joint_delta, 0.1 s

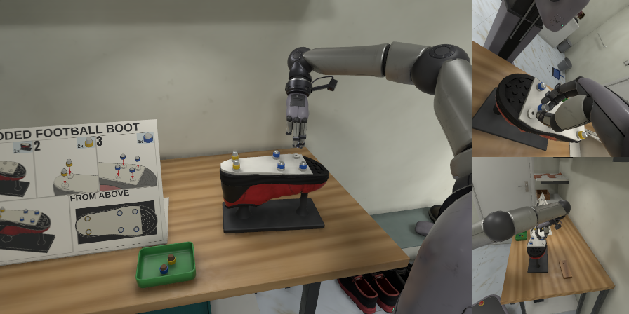R joints 133 48 38 71 -25 -99 -113, 463 -262 209, 0 1 -100, -54 84 0, 11, tips 14 29 103, 20 52 105, 6 52 104, -8 36 47. Torso joints 711. Base. Camera 101 304 510, 64 -61 -47, -70 -72 0

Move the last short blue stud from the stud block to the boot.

R496501499499499503497489t501510497i499495498m500495498r500500500 B500500500
